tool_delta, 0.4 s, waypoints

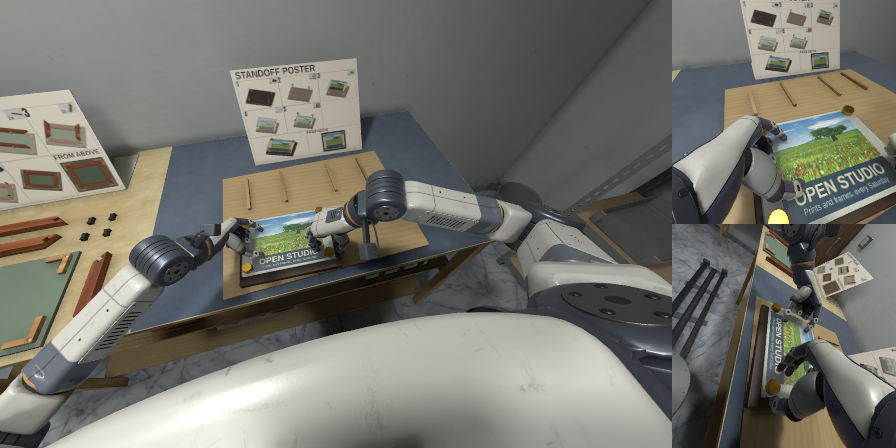R -19 497 266, 0 100 1, -99 0 16, 38, tips 14 21 125, 24 73 126, 6 73 125, -10 40 66, -21 40 59. L -208 521 293, 58 81 10, 23 -5 -97, 38, tips 20 -8 124, 22 -88 126, 5 -36 72, -9 -34 63, -20 -35 59. Base. Head -15 56. Camera 584, 0 83 56, 100 0 0

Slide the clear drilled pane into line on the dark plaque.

R500500500500500500500t500500500m500500500r500500500l500500499 L500500501499500499500t493499500i497498501m500500500r500501501l501500500 B500500500
